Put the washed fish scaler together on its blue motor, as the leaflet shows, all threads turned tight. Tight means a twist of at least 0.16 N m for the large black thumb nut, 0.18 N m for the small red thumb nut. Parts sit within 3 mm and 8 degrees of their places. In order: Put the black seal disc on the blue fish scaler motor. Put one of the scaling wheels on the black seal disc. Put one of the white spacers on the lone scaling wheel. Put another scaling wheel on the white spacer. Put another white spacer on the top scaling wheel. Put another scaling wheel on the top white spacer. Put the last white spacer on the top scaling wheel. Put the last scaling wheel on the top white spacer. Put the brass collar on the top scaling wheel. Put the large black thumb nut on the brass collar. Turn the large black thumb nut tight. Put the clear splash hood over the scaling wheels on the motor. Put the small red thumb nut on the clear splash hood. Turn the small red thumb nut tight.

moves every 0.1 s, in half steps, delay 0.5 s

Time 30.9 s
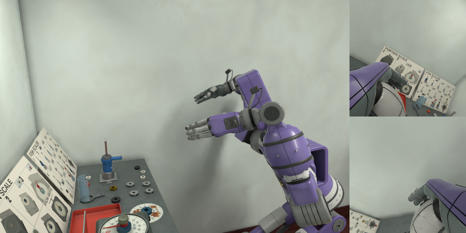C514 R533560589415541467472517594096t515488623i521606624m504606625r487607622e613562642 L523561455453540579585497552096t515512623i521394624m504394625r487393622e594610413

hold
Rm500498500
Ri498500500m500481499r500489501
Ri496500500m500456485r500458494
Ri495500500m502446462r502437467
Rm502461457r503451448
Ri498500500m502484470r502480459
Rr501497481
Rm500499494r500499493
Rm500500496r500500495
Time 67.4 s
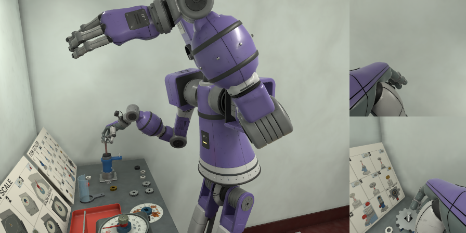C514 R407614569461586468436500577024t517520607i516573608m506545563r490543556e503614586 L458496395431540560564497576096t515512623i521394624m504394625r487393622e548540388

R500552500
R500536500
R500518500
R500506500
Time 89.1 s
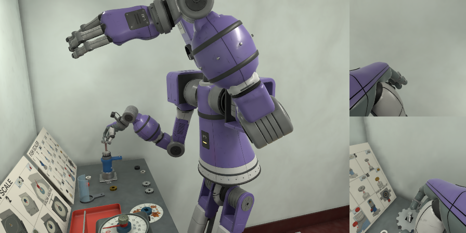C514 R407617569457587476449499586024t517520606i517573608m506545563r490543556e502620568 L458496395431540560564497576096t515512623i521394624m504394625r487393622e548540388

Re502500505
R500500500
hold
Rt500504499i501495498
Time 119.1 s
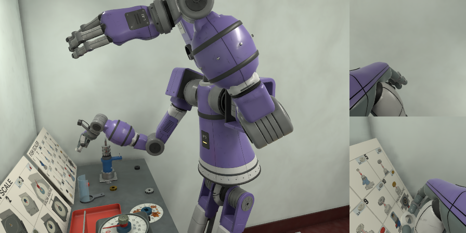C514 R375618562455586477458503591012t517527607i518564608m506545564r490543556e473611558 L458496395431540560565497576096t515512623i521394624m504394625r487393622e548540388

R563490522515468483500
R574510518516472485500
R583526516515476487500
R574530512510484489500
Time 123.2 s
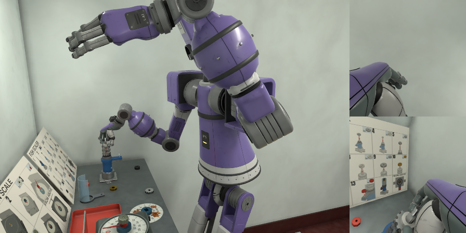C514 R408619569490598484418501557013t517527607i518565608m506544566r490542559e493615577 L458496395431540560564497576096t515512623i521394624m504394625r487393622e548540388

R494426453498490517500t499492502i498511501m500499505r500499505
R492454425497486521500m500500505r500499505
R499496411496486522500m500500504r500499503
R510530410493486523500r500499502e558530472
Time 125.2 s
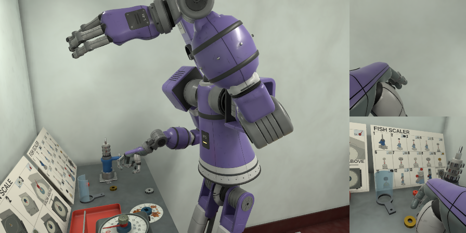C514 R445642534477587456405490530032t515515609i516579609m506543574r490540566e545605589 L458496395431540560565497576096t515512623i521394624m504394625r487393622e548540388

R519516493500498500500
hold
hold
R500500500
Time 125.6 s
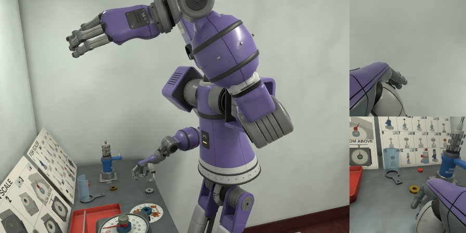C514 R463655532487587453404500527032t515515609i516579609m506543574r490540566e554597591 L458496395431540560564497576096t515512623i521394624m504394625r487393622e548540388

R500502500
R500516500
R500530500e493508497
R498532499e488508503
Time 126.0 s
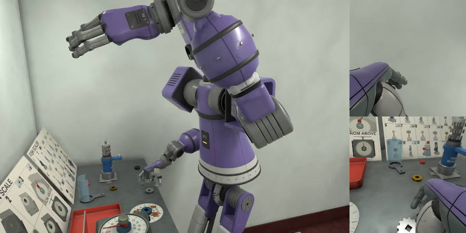C514 R467658531487587453403500526032t515515609i516579609m506543574r490540566e555597591 L458496395431540560565497576096t515512623i521394624m504394625r487393622e548540388

R498526499e488506506
R500518500e496504500
R501514503e500502500
Re498502499
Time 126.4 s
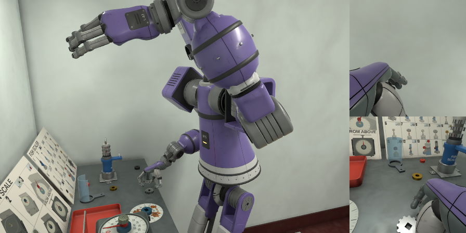C514 R467662531488587453403500526032t515515609i516579609m506543574r490540566e555597591 L458496395431540560564497576096t515512623i521394624m504394625r487393622e548540388

R500504500
hold
hold
Rt500502498i501497499
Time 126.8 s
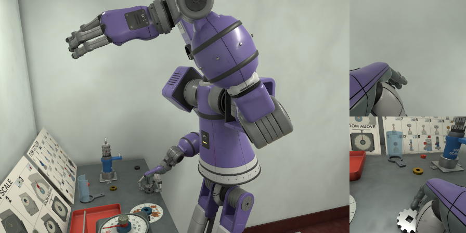C514 R467665531487587452403500526032t516515608i516579609m506543574r490540566e553598591 L458496395431540560564497576096t515512623i521394624m504394625r487393622e548540388

Rt500504498i501495499
Rt500504498
R500502500t500505500i500495500
Rt500504500i500495500
Rt500499500i500499499
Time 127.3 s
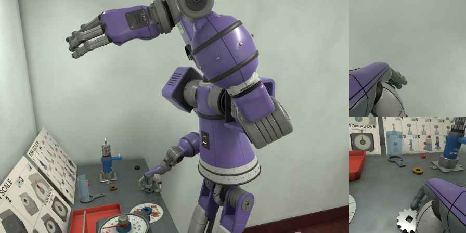C514 R467665531487587452403500526032t516515608i516579609m506543574r490540566e553598591 L458496395431540560564497576096t515512623i521394624m504394625r487393622e548540388

R500502500t500501500i500497499m500500499r500500499
Rt500504499i501495498m500500497r500500497
Rt500506499i501494498m500500497
Rm500500497r500500497
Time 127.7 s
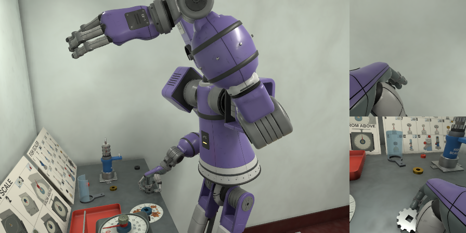C514 R467666531487587453403500526025t516519606i516574608m506543573r490540566e553599591 L458496395431540560564497576096t515512623i521394624m504394625r487393622e548540388

Rt500504499i500496499m500500497r500500497
R500502500t500502500i500498500m500500497r500500497
Rm500500497r500500497
Rm500501498r500501498
Rt500503499i501496499
Rt500504499m500501498r500501499
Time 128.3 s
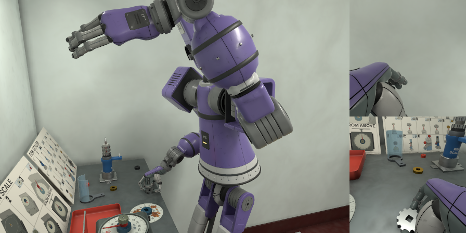C514 R467666531488587453403500526023t516520606i517573607m506543569r490540562e553599591 L458496395431540560564497576096t515512623i521394624m504394625r487393622e548540388

Rt500505499i501495499r500501498
R498500499i501494499m500500498
R494492490t500506499m500500498r500501498
R485480480
R467460466500504500500t500504499i500496499
R449442458503508499500t500502499i500497499m500500501r500500501
R433434454503514499500t500503499m500500502e441552471
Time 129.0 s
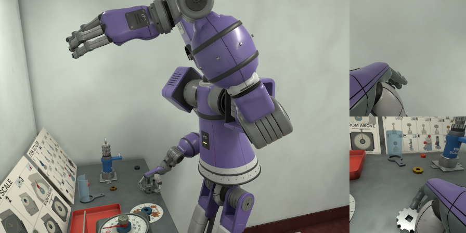C514 R467666531487587453403500526024t517520606i517573607m506545565r490542557e553599591 L458496395431540560564497576096t515512623i521394624m504394625r487393622e548540388

R426434460503518499500i500496499e423556467
R422436469504520500500t500504499i500495499m500501500e419556452
R421438475504522500500t500505499i501494498m500500499r500500499e408552451
R418440480503524499500e404544447
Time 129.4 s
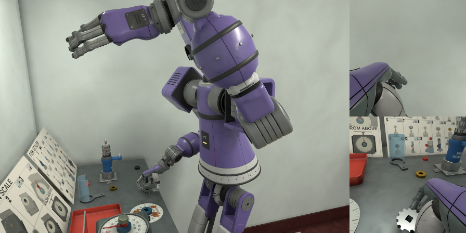C514 R462660526486587453404500528024t516520607i517573608m506545563r490543556e549604587 L458496395431540560564497576096t515512623i521394624m504394625r487393622e548540388

R418442487503524499500i501493498m500500499e400534445
R414440494502524501500t501506498e392522452
R416442504503524499500i501494498e396512454
R420442514503524499500e409504454
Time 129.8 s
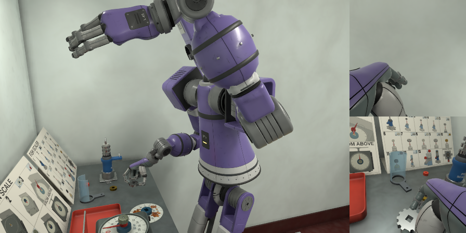C514 R446646518481588458409500541024t516520606i516573608m506545564r490543557e531616578 L458496395431540560564497576096t515512623i521394624m504394625r487393622e548540388

R421438526502522501500e417498460
R433442541499520502500e437496465
R443438557499520502500e447492477
R466440570497518501500e461490499
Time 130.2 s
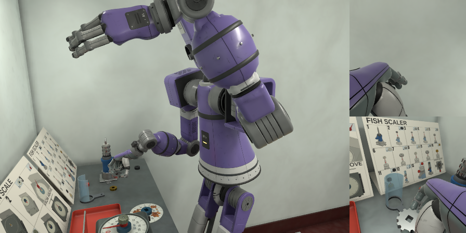C514 R426632516473589464419499558024t516520606i516573608m506545563r490543556e509621567 L458496395431540560564497576096t515512623i521394624m504394625r487393622e548540388

R484442579497516501500e472488517
R497446585499516502500e481490526
R501444589498514504500e484490532
R503456590498512504500e492492536
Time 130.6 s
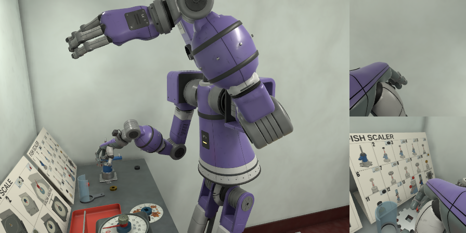C514 R412621523468589468428499569024t517520606i517573608m506545563r490543556e494620560 L458496395431540560564497576096t515512623i521394624m504394625r487393622e548540388

R502466597499512502500e500492538
R497490598499508502500e515494538
R493512592e530498539
R495524566500502500500e529500527
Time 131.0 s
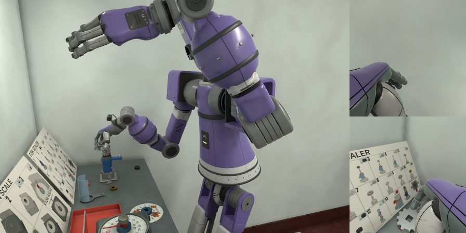C514 R408608541463588470436500577024t517520606i517573608m506545563r490543556e490618565 L458496395431540560565497576096t515512623i521394624m504394625r487393622e548540388

R497518539
R498510514500502500500
hold
R500500500
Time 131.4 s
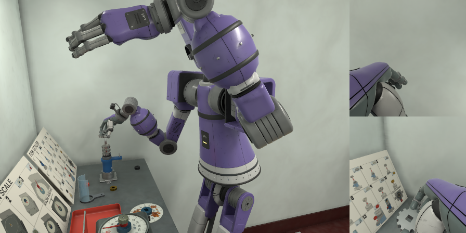C514 R408604561460587471441500581024t517520606i517573608m506545563r490543556e492617573 L458496395431540560565497576096t515512623i521394624m504394625r487393622e548540388

hold
hold
R501502498501500503500
R501506498
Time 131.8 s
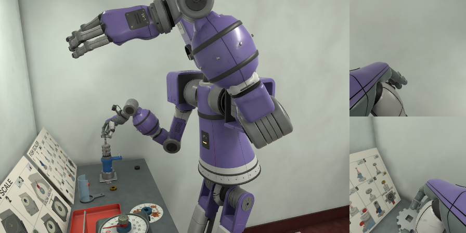C514 R407607569460587471442501582024t517520606i517573608m506545563r490543556e495617575 L458496395431540560564497576096t515512623i521394624m504394625r487393622e548540388

R500510500501502503500
R500512500
R500512500
R500510500
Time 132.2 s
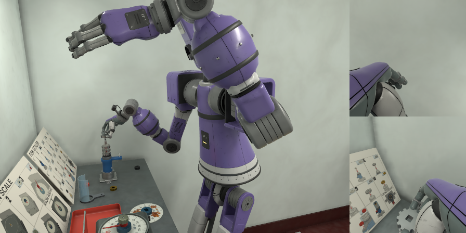C514 R407607569460587471442500582024t517520606i517573608m506545563r490543556e496617575 L458496395431540560564497576096t515512623i521394624m504394625r487393622e548540388

R500510500
R500512500
R500512500
R500512500
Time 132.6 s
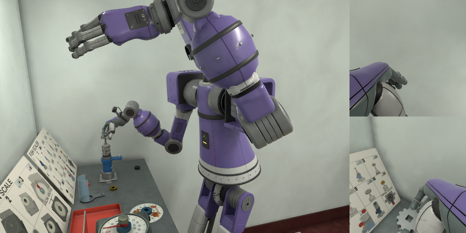C514 R407609569458586472443499582024t517520606i517573608m506545563r490543556e498618574 L458496395431540560564497576096t515512623i521394624m504394625r487393622e548540388

R500510500
R502510501
R502508501
hold
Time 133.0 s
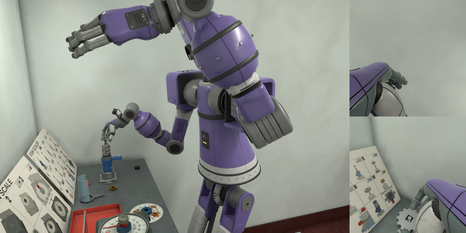C514 R407612569458586472443499582024t517520606i517573608m506545563r490543556e500618574 L458496395431540560564497576096t515512623i521394624m504394625r487393622e548540388

hold
R500506500
R500514500
R500514500
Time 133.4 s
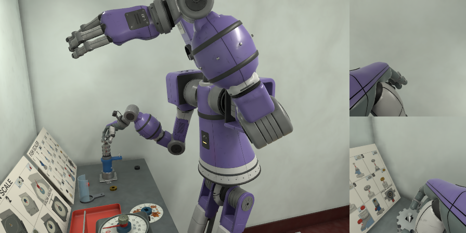C514 R407614569458586472443499582024t517520606i517573608m506545563r490543556e502618573 L458496395431540560564497576096t515512623i521394624m504394625r487393622e548540388

R500508500
R500504500
hold
hold
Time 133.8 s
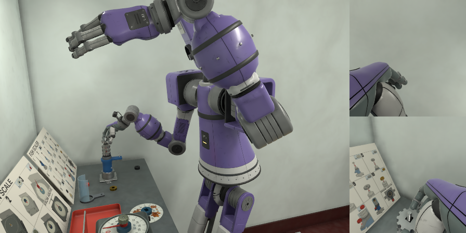C514 R407615569458586472443499582024t517520606i517573608m506545563r490543556e503619573 L458496395431540560564497576096t515512623i521394624m504394625r487393622e548540388

Rt500504499i501495499
Rt500501500i500498500
Rt500499500i500501500
R502498501t500498500i500501500
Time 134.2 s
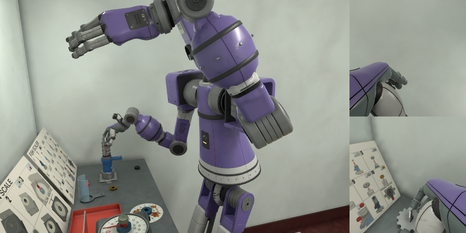C514 R407617569458586472443499582024t517520606i517573608m506545563r490543556e503619573 L458496395431540560564497576096t515512623i521394624m504394625r487393622e548540388

R511498505t499498500i500502500
R523498511t498498500i500502499
R555498511t499496502i499505501m500499502r500499501
R578502504i499504501m500499505r500499505e578498513
R578518476i499502501m500498507r500498506e584488528
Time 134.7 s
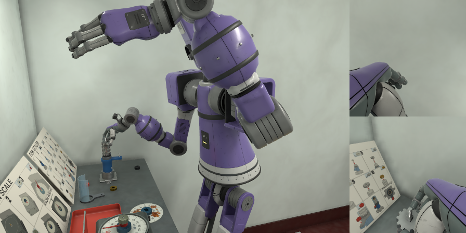C514 R407617569458586472443499582026t517519606i517575608m506545563r490543556e503619573 L458496395431540560564497576096t515512623i521394624m504394625r487393622e548540388

R562534446501500498500m500499507r500498506e568484533
R539548428499500497500m500500505r500499505e544492510
R521558424m500501503e524496501
R509564427e511502492
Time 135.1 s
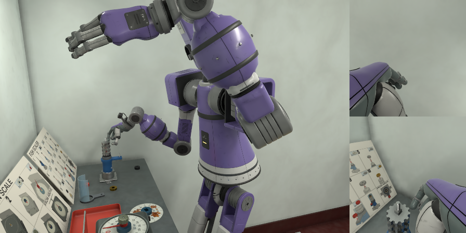C514 R420617570458586473443498582032t515515608i516580609m506544567r490541559e514619575 L458496395431540560565497576096t515512623i521394624m504394625r487393622e548540388

R500570431m500500501r500500501e495502497
R491578436499498497500e488506488
R483580447e488508479
R478584458e480506486
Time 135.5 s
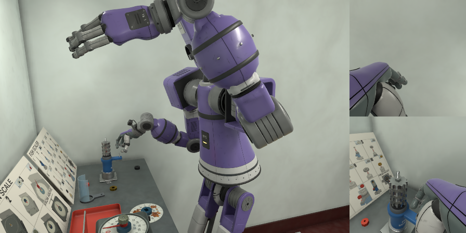C514 R428628555459587473443499582032t516514608i515579609m506544573r490540565e524617578 L458496395431540560564497576096t515512623i521394624m504394625r487393622e548540388

R475586468e472504498
R477568482e477504498
R484548492e487504494
R492522498
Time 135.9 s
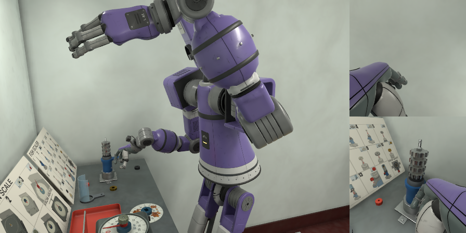C514 R426642544460587472443500582032t516514608i515579609m506544574r490540566e523618575 L458496395431540560564497576096t515512623i521394624m504394625r487393622e548540388

hold
hold
R500500500
R500504500
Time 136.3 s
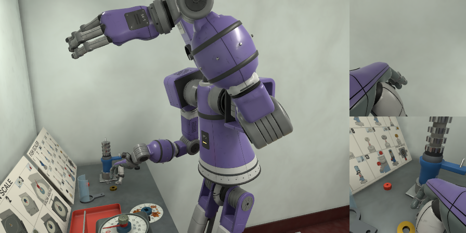C514 R421657539460587472443500582032t516514608i515579609m506543574r490540566e518619574 L458496395431540560564497576096t515512623i521394624m504394625r487393622e548540388

R500516500
R500530500
R500534500
R500528500
R500518500
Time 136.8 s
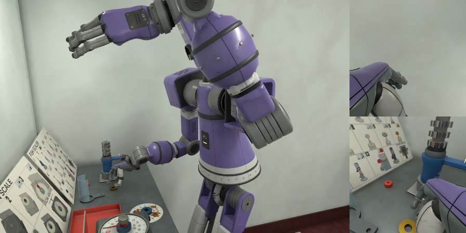C514 R421658539460587472443500582032t516514608i516579609m506543574r490540566e518619573 L458496395431540560564497576096t515512623i521394624m504394625r487393622e548540388

R500510500
hold
hold
Rt500503499i500497499
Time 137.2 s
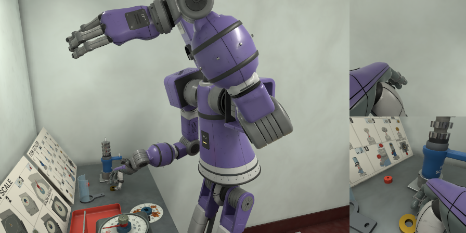C514 R421664539460587472442500582032t516514608i515579609m506543574r490540566e519620572 L458496395431540560564497576096t515512623i521394624m504394625r487393622e548540388

Rt501505499i501495499
hold
Rt500504499i501495500
R500502500t500504499i501495500
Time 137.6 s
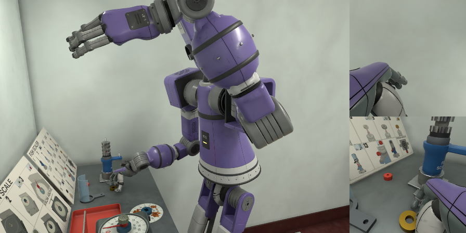C514 R421665539460587472442500582031t516515608i516579608m506543574r490540566e519620572 L458496395431540560564497576096t515512623i521394624m504394625r487393622e548540388

Ri500495500
Ri500495500
Rt500502500i500495500
Rt500501500i500501500
Ri500499499
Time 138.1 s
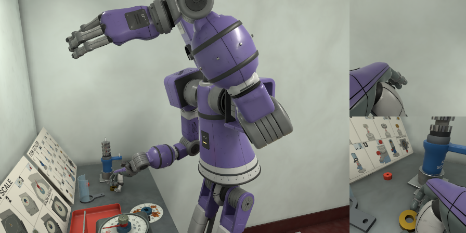C514 R421666539460587472442500582023t517520607i517573608m506543574r490540566e519620572 L458496395431540560564497576096t515512623i521394624m504394625r487393622e548540388

Rt500503499i501496498m500500498r500500498
Rm500500497r500500497
Ri501497500m500500497r500500497
Rm500500497r500500497
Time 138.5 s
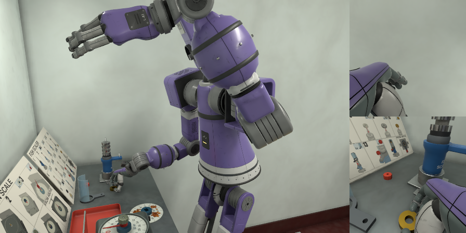C514 R421666539460587472443500582019t517522606i517568608m506543574r490540566e519620572 L458496395431540560564497576096t515512623i521394624m504394625r487393622e548540388

Rm500500497r500500497
R500502500i500496499m500500497r500501498
hold
hold
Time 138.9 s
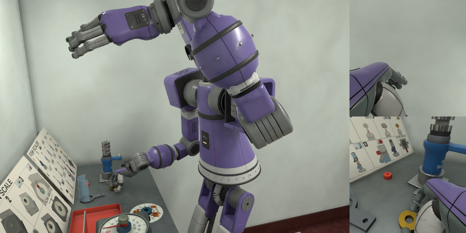C514 R421666539460587472442500582017t517524606i517568607m506544571r490540564e519620572 L458496395431540560564497576096t515512623i521394624m504394625r487393622e548540388

R500488500t500502499m500501499r500501498
R500470500t500503499i501495498m500501498e496498509
R499434502500504500500t500502499m500501497r500501498e492498507
R499408502500508500500t499501500i500496499m500500499e488500497
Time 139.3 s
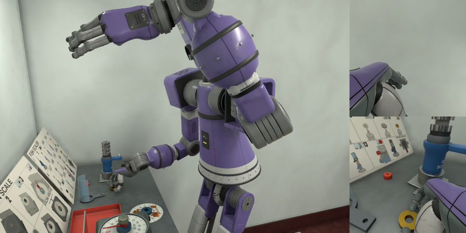C514 R421666539460587472442500582017t517524606i517568608m506544568r490541560e519620572 L458496395431540560564497576096t515512623i521394624m504394625r487393622e548540388

R496394503502510501500t499502499e481504489
R496392505502512501500i501495498e470506483
R495396511500510500500t500503499i501494498m500500499r500500499e461506484
R491392514500508500500t500504498m500500498e453502486
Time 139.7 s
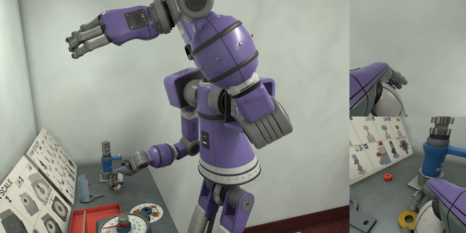C514 R421661539460587472443500582017t517524606i517568608m506545566r490542559e518619573 L458496395431540560564497576096t515512623i521394624m504394625r487393622e548540388

R490394520i501493497r500501499e445498494
R486396524500498500500t500505498r500501499e439494502
R483404534500490500500e436490513
R479406543500486500500m500501499e435482524
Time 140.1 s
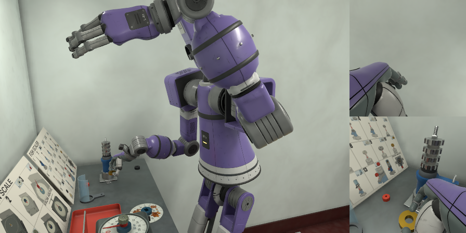C514 R420639540457587475449499586017t517524607i517568608m506544565r490542558e513620570 L458496395431540560564497576096t515512623i521394624m504394625r487393622e548540388

R473416560500482500500
R467438573498482499500
R463478582498484499500
R463510582500488500500
